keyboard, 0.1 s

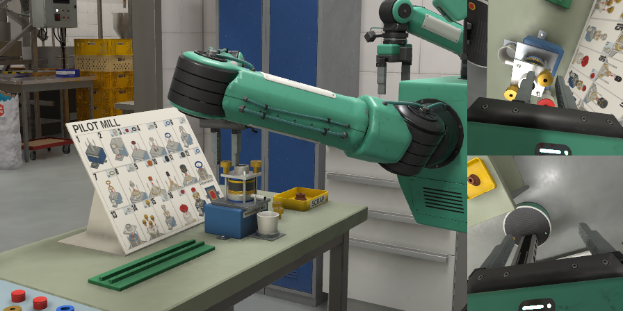R 440 136 1860, 1 100 0, 69 -1 72, 110. L -16 270 1502, 1 100 0, -89 1 45, 35. Camera 440, 0 17 99, 100 0 0

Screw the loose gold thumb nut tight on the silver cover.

L> w1 e2 x35
